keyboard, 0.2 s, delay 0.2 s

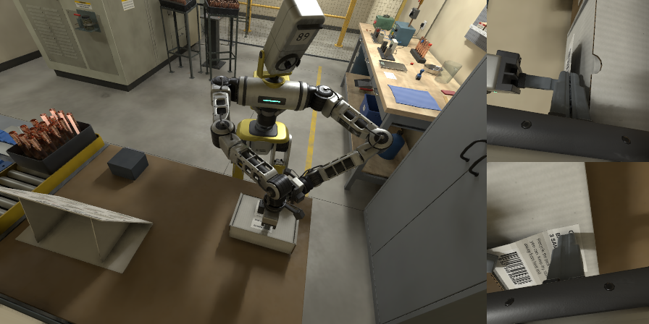R 136 718 414, -1 100 -3, -26 -3 -97, 0. L 170 713 504, -82 12 -56, 10 99 7, 0. Base. Camera 1630, 5 70 71, 100 -7 0

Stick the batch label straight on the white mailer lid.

L> d1 r2 w4 z12
